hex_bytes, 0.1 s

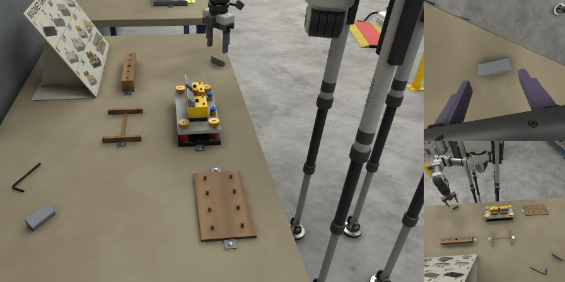R 29 539 1330, 0 100 0, 68 0 -73, 68. Base. Camera 608, 1 58 81, 100 -2 0

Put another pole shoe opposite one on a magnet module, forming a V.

8017FF86780080080062A800800800
